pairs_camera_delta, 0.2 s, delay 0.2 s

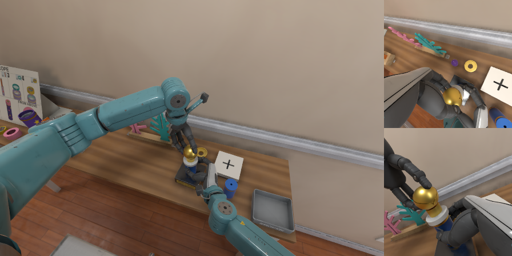R -1 145 639, -74 -14 66, 61 -56 56, 35, tips 17 23 124, 23 73 125, 5 73 125. L -8 74 580, 44 85 28, 58 -3 -81, 40, tips 15 -20 124, 21 -75 126, 4 -75 126. Base. Camera 1422, 0 -70 -71

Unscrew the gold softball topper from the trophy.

R: position x=+0 y=+2 z=+2 rotation rx=-0.2 ry=+0.1 rz=-0.1 grip=-15 thumb thumb_x=+2 thumb_y=+35 thumb_z=-13 index index_x=-3 index_y=-27 index_z=-9 middle middle_x=+0 middle_y=-12 middle_z=-4 | L: position x=-1 y=+3 z=-3 rotation rx=-0.4 ry=-29.8 rz=-29.9 grip=-1 thumb thumb_x=+0 thumb_y=+1 thumb_z=+0 index index_x=+0 index_y=-1 index_z=+0 middle middle_x=+0 middle_y=-1 middle_z=+0 | base forward=+0 left=+0 turn_left=+0.0
